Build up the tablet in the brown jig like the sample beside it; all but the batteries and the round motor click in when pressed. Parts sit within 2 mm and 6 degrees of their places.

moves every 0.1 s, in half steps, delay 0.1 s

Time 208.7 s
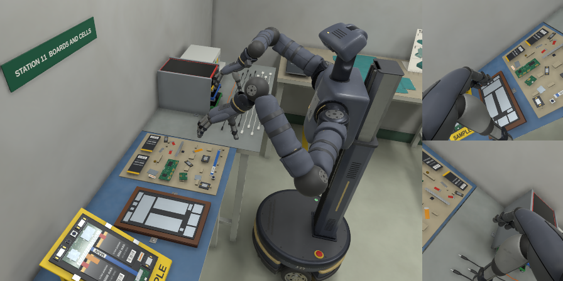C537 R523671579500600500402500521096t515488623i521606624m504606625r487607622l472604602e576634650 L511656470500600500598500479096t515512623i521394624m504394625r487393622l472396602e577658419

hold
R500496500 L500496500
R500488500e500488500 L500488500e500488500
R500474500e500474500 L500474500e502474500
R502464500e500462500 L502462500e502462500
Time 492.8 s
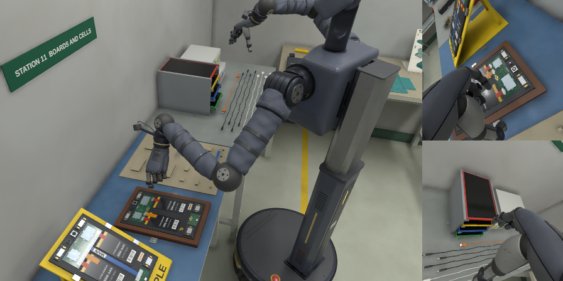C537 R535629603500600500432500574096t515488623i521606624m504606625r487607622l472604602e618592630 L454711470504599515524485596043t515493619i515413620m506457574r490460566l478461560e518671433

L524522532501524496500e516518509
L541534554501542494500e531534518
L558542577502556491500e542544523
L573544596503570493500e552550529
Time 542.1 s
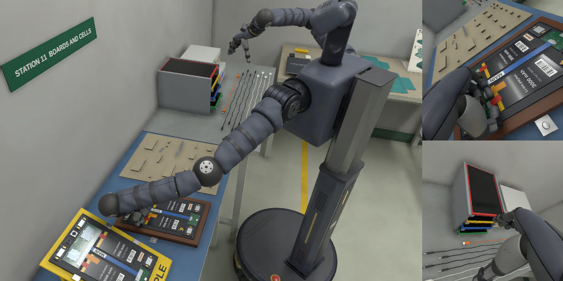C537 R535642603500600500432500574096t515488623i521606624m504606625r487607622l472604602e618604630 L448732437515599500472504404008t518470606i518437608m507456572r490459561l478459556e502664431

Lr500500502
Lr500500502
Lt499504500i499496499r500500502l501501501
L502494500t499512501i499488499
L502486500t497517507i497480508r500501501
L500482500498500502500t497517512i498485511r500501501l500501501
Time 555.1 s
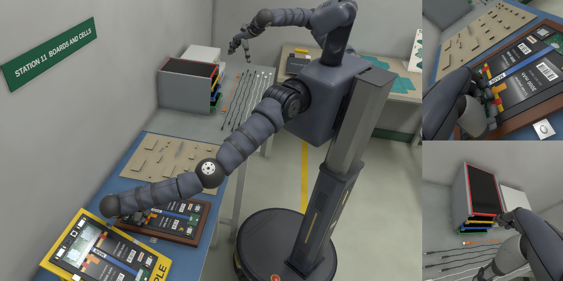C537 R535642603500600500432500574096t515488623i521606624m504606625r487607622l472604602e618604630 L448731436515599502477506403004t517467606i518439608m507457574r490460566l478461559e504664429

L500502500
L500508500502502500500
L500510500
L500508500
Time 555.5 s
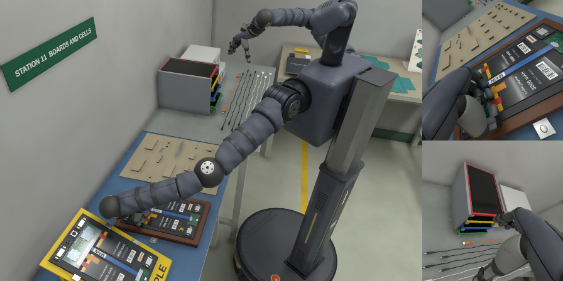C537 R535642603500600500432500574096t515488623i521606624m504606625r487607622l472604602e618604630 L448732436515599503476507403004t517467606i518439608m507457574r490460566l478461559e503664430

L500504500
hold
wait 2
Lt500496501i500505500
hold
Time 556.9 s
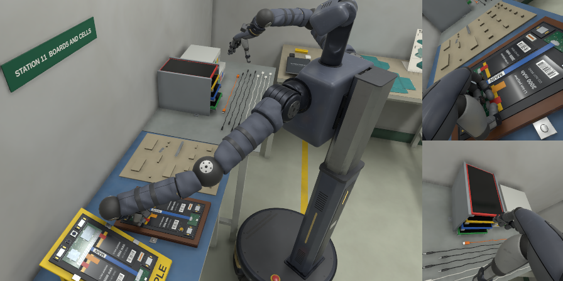C537 R535642603500600500432500574096t515488623i521606624m504606625r487607622l472604602e618604630 L448732437515599503476507403000t518465606i519443608m507457571r490460563l479461557e502664431

Lm500500497r500500497l500500498
Li500504498m500500497r500499498l500499498
hold
hold
L500498500
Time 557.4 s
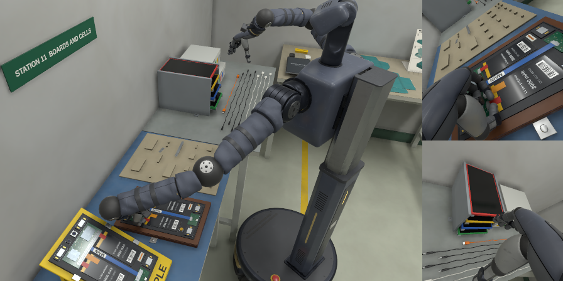C537 R535642603500600500432500574096t515488623i521606624m504606625r487607622l472604602e618604630 L448732437515599503476507403000t518465606i519444608m507457567r490459560l479460554e502664431

L500494500m500500501
L500492500l500500501
L500492500t500496498i501505498
Lt500495498i501506497m500499500l501500500
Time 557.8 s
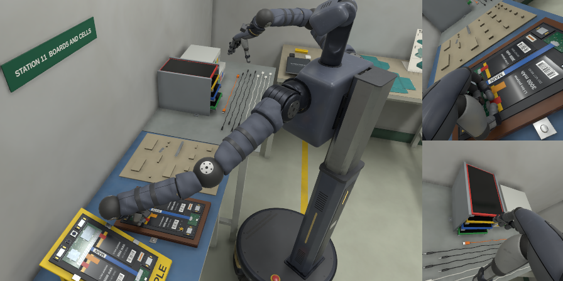C537 R534642603500600500432500574096t515488623i521606624m504606625r487607622l472604602e618604630 L448732437515599503476507403000t518465606i518444608m507457567r490459560l479460554e503664430

Lt500494497m500499499r500499499l500500499
Lt501493497i502507496m500499498r500499498
Li502508495m500500498l500499498
Lt501492496m500500498r499499498
L502502500
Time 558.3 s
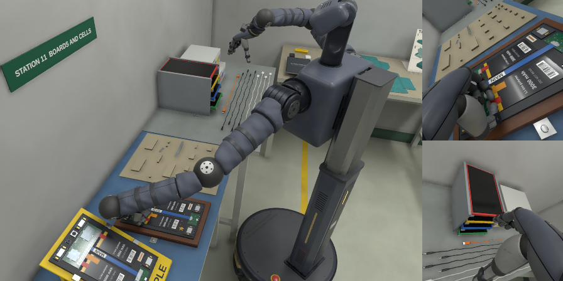C537 R534642603500600500432500574096t515488623i521606624m504606625r487607622l472604602e618604630 L448731437515599503476507403000t518464607i519444609m507456566r490458558l478459553e503664430

L502504500t500495498i500506497
Lt500496498m500500501r500500501l500501501
hold
Li501505497m500500502r500501502l501501502
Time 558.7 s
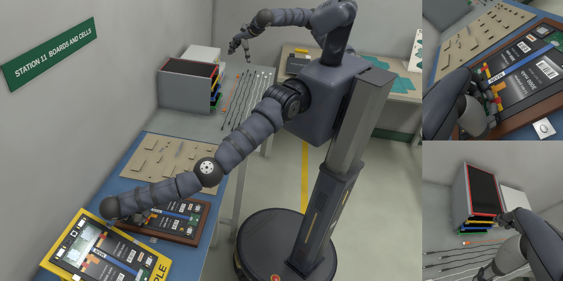C537 R535642603500600500432500574096t515488623i521606624m504606625r487607622l472604602e618604630 L448732437515599503476507403000t518464607i518444609m507456565r490458558l478459553e503664430

hold
Lt500497498i500503498l500500501
Lt500499500i500501500m500500499r500499499l500500499
Lt500501500i500499500
Lt500503500i500497500l500500499
Lt500505501i499496500
L500500500t500505500i499493500m500500501r500500501l500500501
Lm500501504r500502503l500500502
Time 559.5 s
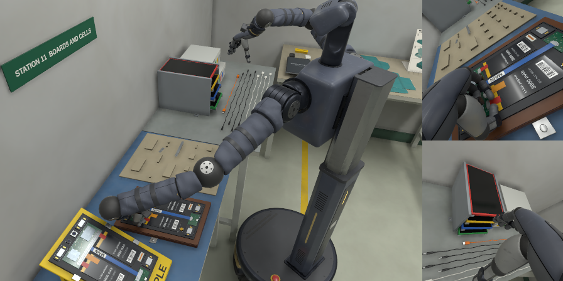C537 R534642603500600500432500573096t515488623i521606624m504606625r487607622l472604602e618604630 L448732436515599503476507403003t518467607i518442608m507456565r490458558l478460553e503664430

Li500497499m499500506r500502504l500500503
Lm499500506r500500502l500500503
Lt500499500m500500504r500500502l501500502
Lm500500502r500500502l501500502
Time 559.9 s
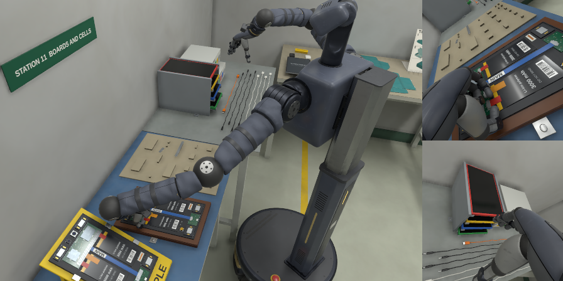C537 R535642603500600500432500574096t515488623i521606624m504606625r487607622l472604602e618604630 L448732436515599503476507403008t518470607i518437608m506456571r490459562l478460556e503664431

Li500501500m500500502
Lr500500502
L500498500t499504500i499497500r500500502l500500501
L500492500
L500482500t500503500r500501501l500501501
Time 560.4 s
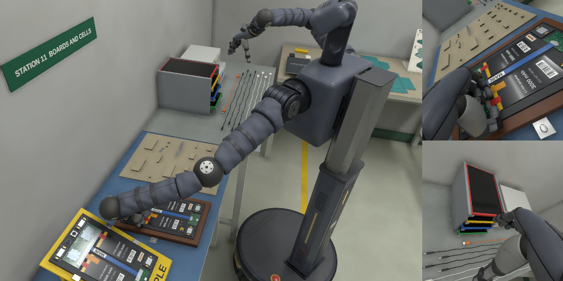C537 R535642603500600500432500574096t515488623i521606624m504606625r487607622l472604602e618604630 L448732436515599503476507403010t517471607i518435608m506456574r490459565l478460559e503664431

L498474500i500499500
L496472501l501501501
L496482501
hold
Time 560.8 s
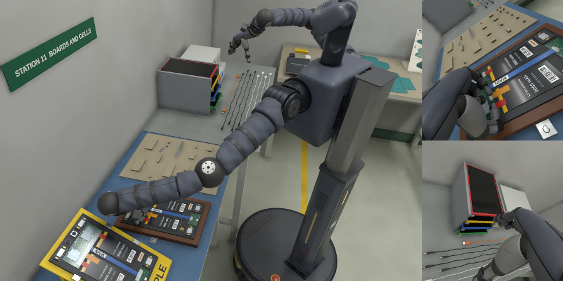C537 R535642603500600500432500574096t515488623i521606624m504606625r487607622l472604602e618604630 L447727437515599503476507403012t517473607i517434608m506456574r490460566l479461560e504662428

hold
L501494524500490500500t500499500i500501500
L502490553500480500500t500497499i500502499l500500499
L503492577498470500500t500499500i500501500
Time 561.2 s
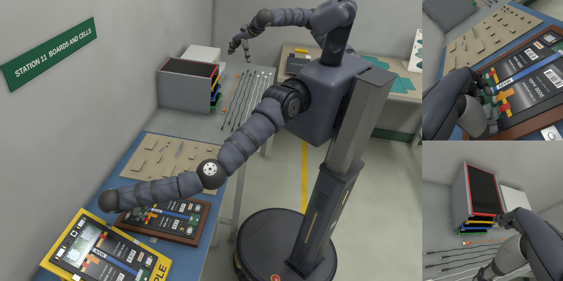C537 R534642603500600500432500574096t515488623i521606624m504606625r487607622l472604602e618604630 L447726440515599504481507402012t517472607i517434608m506456574r490460566l479461560e505663427

L501496594498462500500
L503498602500458500500
L501500604500458500500l500500501
L502500606500458502500e532526495
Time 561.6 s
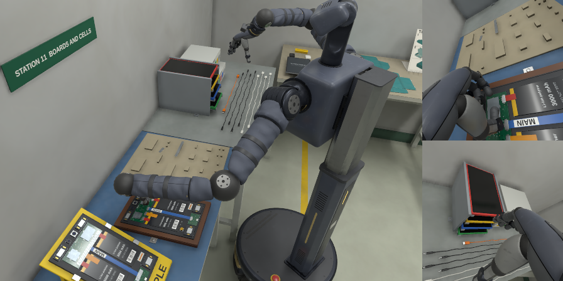C537 R535642603500600500432500574096t515488623i521606624m504606625r487607622l472604602e618604630 L448725460514599506508505400011t517471607i517434608m506456574r490460566l479461559e515669422

L502500606500458502500
L504500606500458500500
L502500606500458500500
L500500607500458500500
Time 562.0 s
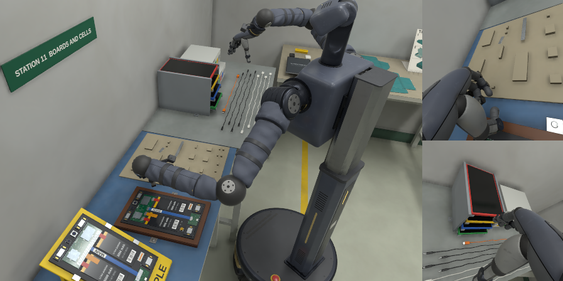C537 R535642603500600500432500574096t515488623i521606624m504606625r487607622l472604602e618604630 L448725483512599509538504408011t517471607i517434608m506456574r490460566l478461560e520674422

L500500607500458500500
L501500604498458500500
L501500604498460500500e482534547
L502500606500460500500
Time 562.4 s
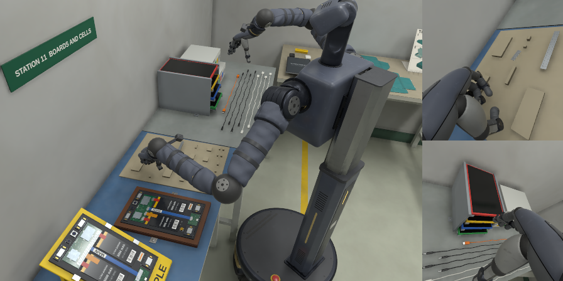C537 R535642603500600500432500574096t515488623i521606624m504606625r487607622l472604602e618604630 L448725506509599511565503424011t517471607i517434608m506456574r490460566l478461560e518677426

L502500606500458500500
L501502604500458500500
L500506600500458500500
L500518582500466500500
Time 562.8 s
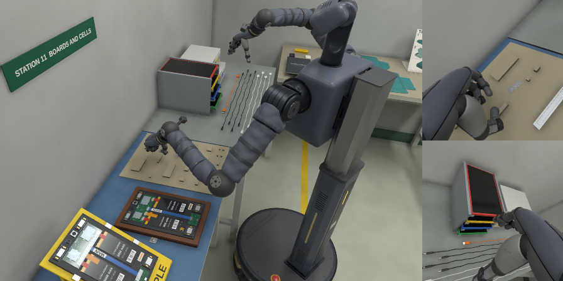C537 R535642603500600500432500574096t515488623i521606624m504606625r487607622l472604602e618604630 L449726529506599513584502447011t517471607i517434608m506456574r490460566l478461560e514688443

L501528559500476500500
L501522531500488500500
hold
hold
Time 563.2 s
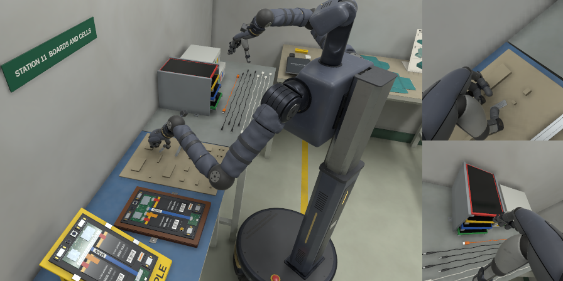C537 R535642603500600500432500574096t515488623i521606624m504606625r487607622l472604602e618604630 L449730540504599513592502460011t517471607i517434608m506456574r490460566l478461560e515696458

L502500498
hold
hold
L500514500500498500500
L502530498
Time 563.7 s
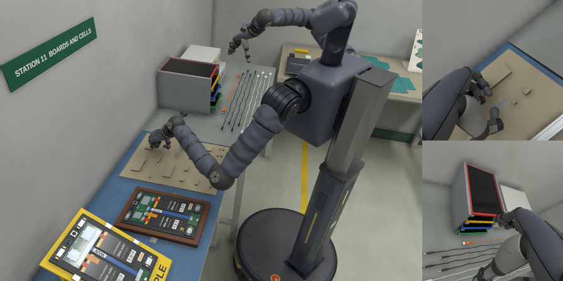C537 R535642603500600500432500574096t515488623i521606624m504606625r487607622l472604602e618604630 L449730540504599514591502460011t517471607i517434608m506456574r490460566l478461560e516696458

L502532498
L500522500
L502512500
hold
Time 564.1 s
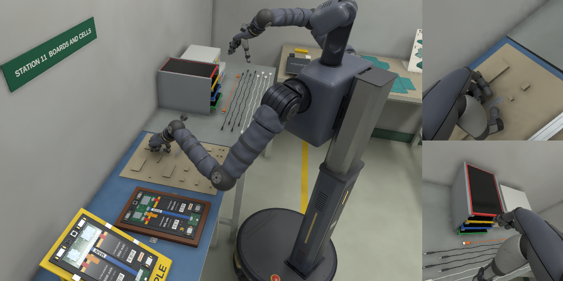C537 R535642603500600500432500574096t515488623i521606624m504606625r487607622l472604602e618604630 L449735539504599514592502460011t517471607i517434608m506456574r490460566l478461560e517697459

hold
hold
Lt500496500i501505500
hold
Li501505500
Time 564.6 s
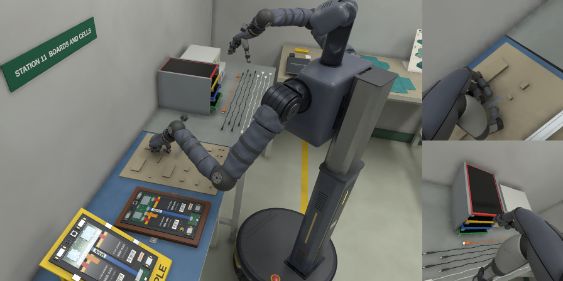C537 R535642603500600500432500574096t515488623i521606624m504606625r487607622l472604602e618604630 L449736539504599514592502460008t518470606i518437608m506456574r490460566l478461560e517697458

L498502500t500497500i500505500
Li500505500
Lt500498500i500505500
Lt500497500i501505500
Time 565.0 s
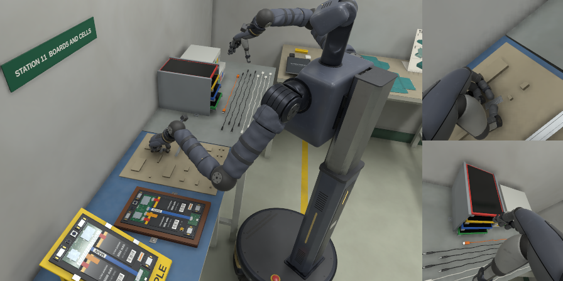C537 R535642603500600500432500574096t515488623i521606624m504606625r487607622l472604602e618604630 L449736539504599514592502460002t518466606i518443608m506456574r490460566l478461560e517697458

Lt500499500i500501499
Lt500499499i500503498m500500499l501500499
Lt500497498i500504497m500500497r500500497l501500497
Li501504498
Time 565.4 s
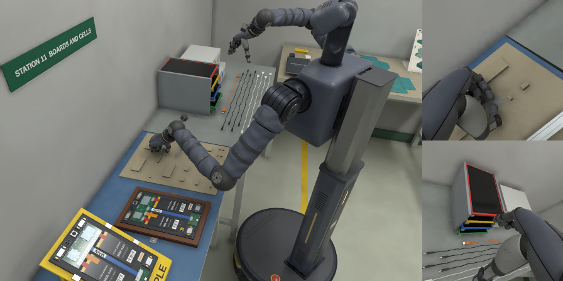C537 R535642603500600500432500574096t515488623i521606624m504606625r487607622l472604602e618604630 L449736540504599514592502461001t518466606i518443608m506456574r490460566l479461559e517697459

Li501505498m500500497r500500497l501500497
Lm500500497r500500497l501500497
hold
Lm500500497r500500497l500500498
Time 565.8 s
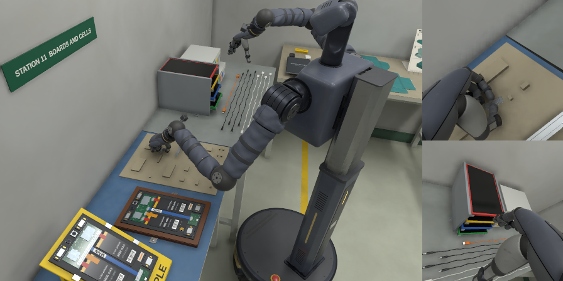C537 R535642603500600500432500574096t515488623i521606624m504606625r487607622l472604602e618604630 L449736539504599514592502461001t518466606i519443608m506456570r490460561l479461555e517697459

L500498500
L500492500m500500497r500499498l500499498
L500482500
L500472500
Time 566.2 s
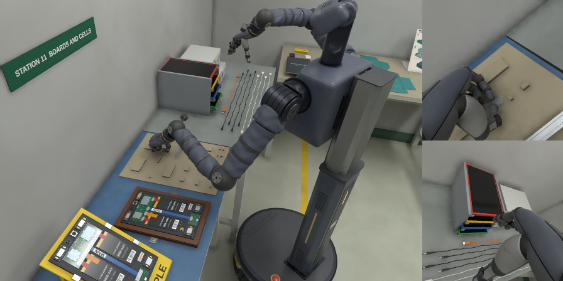C537 R534642603500600500432500574096t515488623i521606624m504606625r487607622l472604602e618604630 L449735539504599514592502460001t518466606i519444608m506456566r490460559l479460553e517697458

L505464487500498500500t500496498m500499498r500499499l500499499
L514454464
L525460439500498500500
L534478414500496500500r499498499
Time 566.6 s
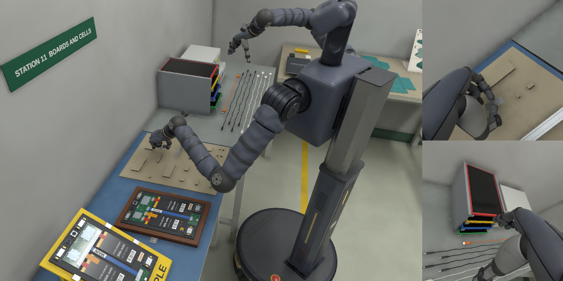C537 R534642603500600500432500574096t515488623i521606624m504606625r487607622l472604602e618604630 L451726534503599514592502462002t518466606i519444608m506455564r490459558l479459552e517695455

L541496400500494500500
L542500398
L541500399500496498500
L541500399500494498500
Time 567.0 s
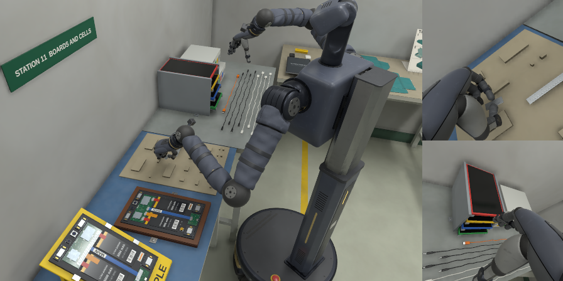C537 R535642603500600500432500573096t515488623i521606624m504606625r487607622l472604602e618604630 L459725513503599514594502465002t518466606i519444608m506455564r490457557l478459552e527691436

L541500399
L541502399498496500500
L542502398498494500500
L542500398
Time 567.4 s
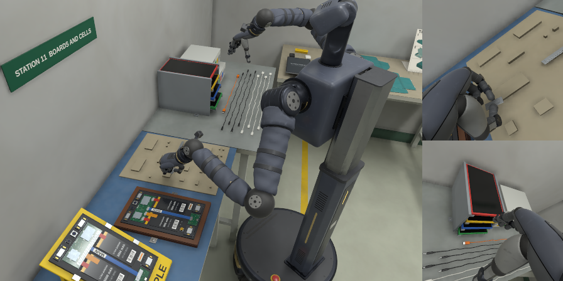C537 R535642603500600500432500574096t515488623i521606624m504606625r487607622l472604602e618604630 L468725491502599514595502468002t518466606i519444608m506455564r490457557l478459552e543685420

L541500399500496498500
L541500399500494500500e595466474
L541500399500494500500e604490499
L541502399500494500500e603506520
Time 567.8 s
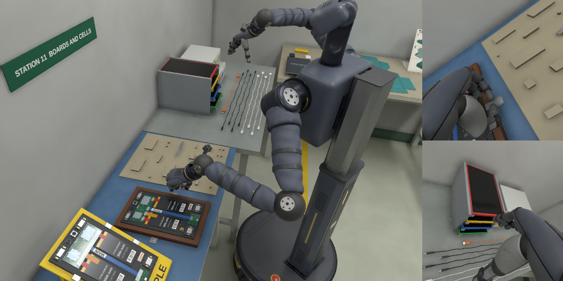C537 R535642603500600500432500574096t515488623i521606624m504606625r487607622l472604602e618604630 L476725472502599514596502472002t518466606i519444608m506455564r490457557l478459552e563676411

L541502399e593512532
L542502398498496498500e583514539
L537508410498496498500e563512533
L528520432500496500500
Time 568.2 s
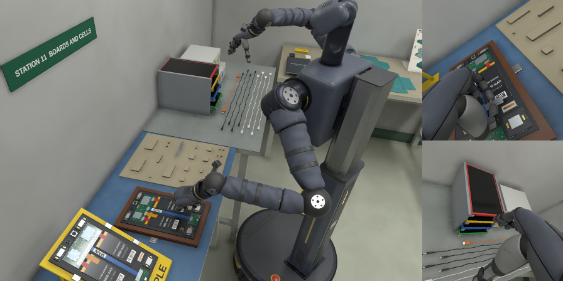C537 R535641603500600500432500574096t515488623i521606624m504606625r487607622l472604602e618604630 L485725449502599514597502475002t518466606i519444608m506455564r490457557l478459552e584678416

L517522457
L508512482
hold
L500500500
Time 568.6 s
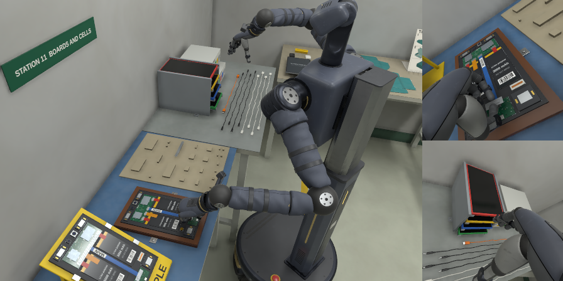C537 R535642603500600500432500574096t515488623i521606624m504606625r487607622l472604602e618604630 L489728439501599514597502477002t517466606i519444608m506455564r490457557l478459552e590677419

hold
L498504500500498498500
L498510500500494498500
L498512500500494498500
L500512500500496500500
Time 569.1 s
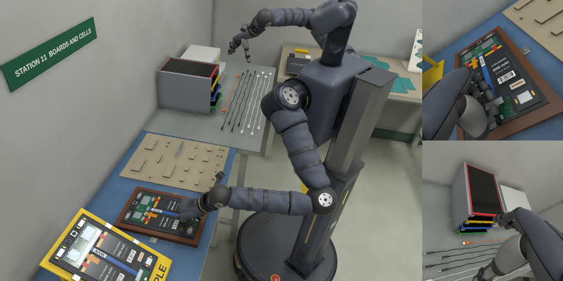C537 R535642603500600500432500574096t515488623i521606624m504606625r487607622l472604602e618604630 L489729439502599514598501479002t517466606i519444608m506455564r490457557l478459552e590678419

L500508502
hold
L500502500
hold
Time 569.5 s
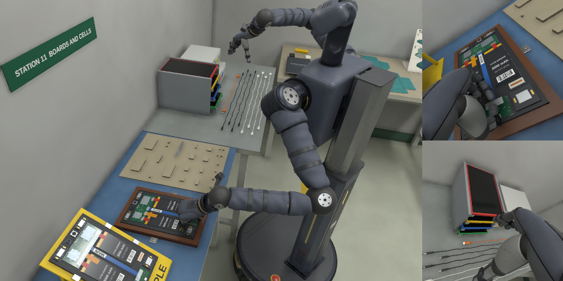C537 R535642603500600500432500574096t515488623i521606624m504606625r487607622l472604602e618604630 L489731439502599514598501480002t517466607i519444608m506455564r490457557l478459552e590679420

hold
Lt500498499i500502499
Lt500500501i500501500
Lt500502500i500498500
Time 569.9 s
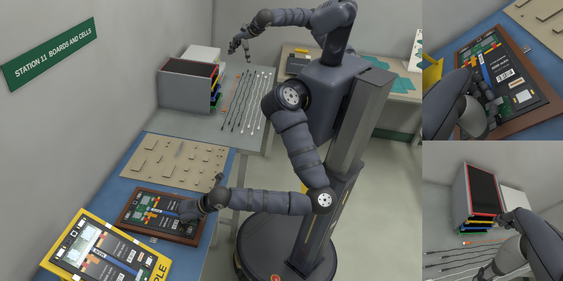C537 R535642603500600500432500574096t515488623i521606624m504606625r487607622l472604602e618604630 L489731439502599514598501480002t517466607i519444609m506455564r490457557l478459552e590679420

Lt500503500i500497500
Lt500505500i499492500m500500502r500501501l500500501
Lt500502500i499494500m500501505r500502503
Li499497499m500500506r500503504l501502505
